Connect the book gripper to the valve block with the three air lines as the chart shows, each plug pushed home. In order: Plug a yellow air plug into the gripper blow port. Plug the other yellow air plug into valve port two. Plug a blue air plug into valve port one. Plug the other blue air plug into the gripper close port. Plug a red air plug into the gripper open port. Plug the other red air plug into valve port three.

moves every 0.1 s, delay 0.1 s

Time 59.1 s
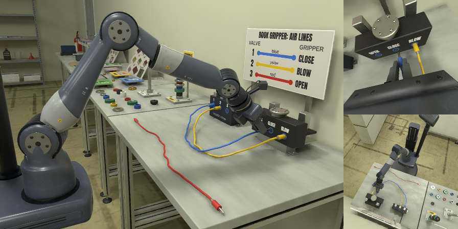C517 R578587476561574528542500409012e466507448

R504504506
R505501503
R504499502
R503499501
R502499501
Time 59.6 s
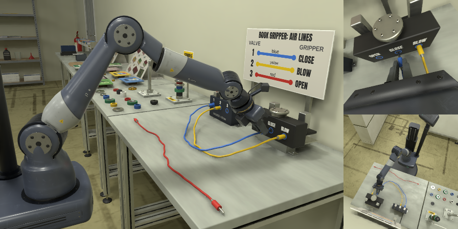C517 R580588478561574528542500409012e468509450

R503499501
R503499501
R503499501
hold
hold
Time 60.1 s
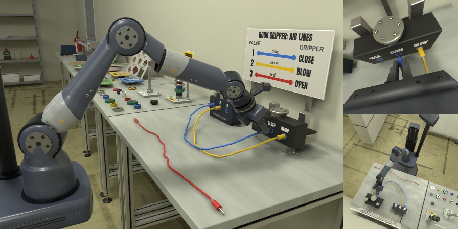C517 R581588479561574529542500409012e469510450

hold
R502499501
R504499501
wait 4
R501499501
R503499502
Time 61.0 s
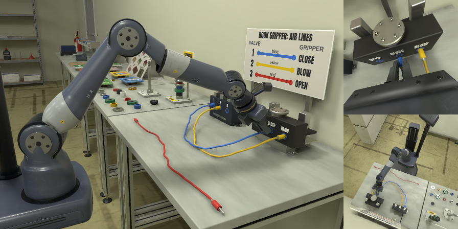C517 R582588479561574529542500409012e470510450

R504499502
R505499503
R507499503
R508499504
R509499504501500498500
